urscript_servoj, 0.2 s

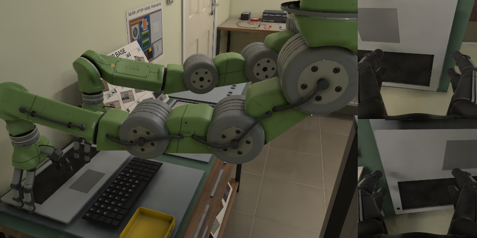R joints -23 52 17 32 143 122 73, 643 62 870, 0 11 -99, 2 99 11, 124, tips 18 -70 146, 18 70 147, -18 70 147, -18 -70 147. L joints 9 44 28 31 139 131 34, 668 257 869, 0 -11 -99, 2 99 -11, 124, tips 19 70 147, 18 -70 147, -18 -70 147, -18 70 147. Torso joints 638. Base. Camera 122 709 1392, 31 -82 -47, -94 -35 -1
servoj([-0.4018, 0.9056, 0.3029, 0.5629, 2.4978, 2.1375, 1.2656]) # right
rq_move(3) # right
set_thumb([0.018, -0.070, 0.146]) # right
set_index([0.018, 0.070, 0.147]) # right
set_middle([-0.018, 0.070, 0.147]) # right
set_ring([-0.018, -0.070, 0.147]) # right
servoj([0.1573, 0.7719, 0.4815, 0.5409, 2.4273, 2.2824, 0.5943]) # left
rq_move(5) # left
set_thumb([0.019, 0.070, 0.147]) # left
set_index([0.018, -0.070, 0.147]) # left
set_middle([-0.018, -0.070, 0.147]) # left
set_ring([-0.018, 0.070, 0.147]) # left
set_torso([0.638])
set_base([0.000, 0.000, 0.0000])

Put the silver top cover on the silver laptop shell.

servoj([-0.3882, 0.8765, 0.2968, 0.5814, 2.5121, 2.1141, 1.2644]) # right
rq_move(4) # right
servoj([0.1622, 0.7528, 0.4577, 0.5627, 2.4574, 2.2469, 0.6118]) # left
rq_move(4) # left
